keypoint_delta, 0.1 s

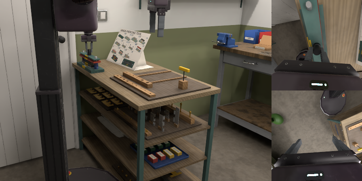R 77 126 1038, 0 100 0, -18 0 98, 110. L -349 405 2082, 0 100 -1, 96 0 27, 24. Base. Camera 1361, 0 33 95, 100 -1 0

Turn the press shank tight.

R500500501499499499499499499 L498500503476499484522499517 B500500500
